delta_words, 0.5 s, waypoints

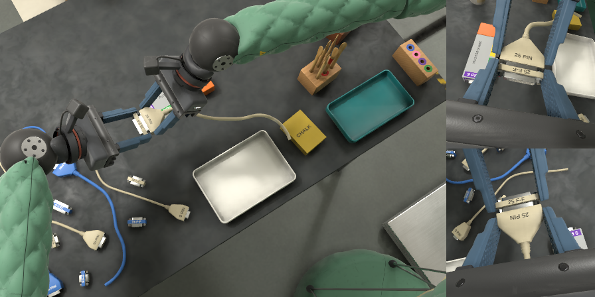R -137 757 288, -60 72 -35, -50 0 87, 54. L -169 760 269, 73 52 43, 51 0 -86, 53. Camera 915, 0 96 28, 100 0 0

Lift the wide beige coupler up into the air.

R left 3 near 4 cw 1 close 10 L right 6 away 2 cw 1 close 10
